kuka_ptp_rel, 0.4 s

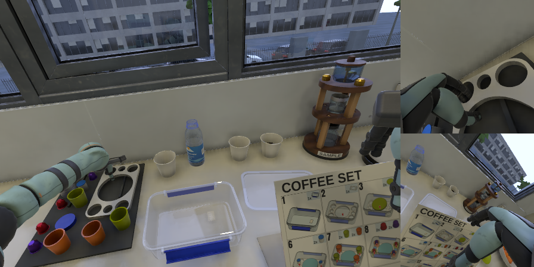R joints 128 67 -72 120 126 -111 119, 457 -96 1109, 0 0 -100, 100 0 0, 81, tips 13 -10 103, 18 89 104, 3 90 105. L joints 48 74 -37 61 67 -65 79, 590 633 781, 5 1 -100, -59 -81 -4, 28, tips 13 -19 104, 18 -60 106, 4 -60 105. Torso joints 160. Base. Camera 209 37 1295, 78 36 -52, 37 -92 -9

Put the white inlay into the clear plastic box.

L: GRIP(13.1)
L: SET_thumb({thumb_x 0.0, thumb_y -7.4, thumb_z 0.0})
L: SET_index({index_x 0.0, index_y 10.2, index_z 0.1})
L: SET_middle({middle_x 0.0, middle_y 8.4, middle_z 0.1})
